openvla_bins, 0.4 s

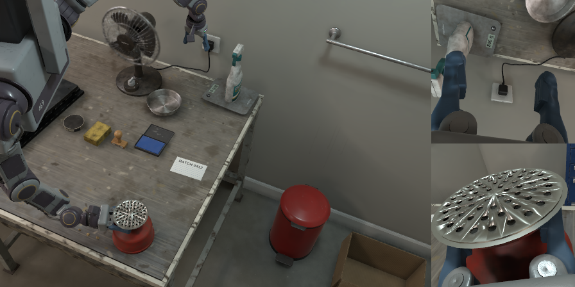R -278 239 1376, 100 3 7, 2 75 -66, 72. L -72 -371 1598, -2 57 82, -90 -37 23, 72. Base. Camera 1322, 7 -66 -75

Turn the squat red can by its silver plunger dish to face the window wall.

128 128 128 128 128 128 113 128 128 128 128 128 128 254 128 128 128
